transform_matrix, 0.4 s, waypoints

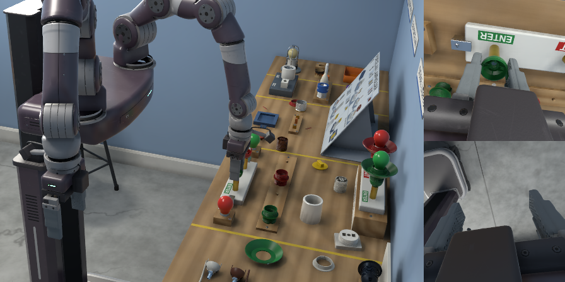R 189 -523 1067, 0 0 -100, 0 -100 0, 94. L 428 75 881, 0 0 -100, 5 100 0, 36. Base. Camera 690 -1415 1792, -20 86 -47, 97 25 5
right matrix: 1.000 0.000 -0.002 0.189 0.000 -1.000 0.002 -0.523 -0.002 -0.002 -1.000 1.067; gripper: 0.094
left matrix: -0.999 0.051 -0.001 0.428 0.051 0.999 -0.003 0.075 0.001 -0.003 -1.000 0.881; gripper: 0.036
base: 0.000 0.000 0.000

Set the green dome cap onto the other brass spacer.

right matrix: 1.000 0.000 -0.002 0.189 0.000 -1.000 0.001 -0.524 -0.002 -0.001 -1.000 1.067
left matrix: -0.999 0.049 -0.001 0.429 0.049 0.999 -0.001 0.074 0.001 -0.001 -1.000 0.884; gripper: 0.052
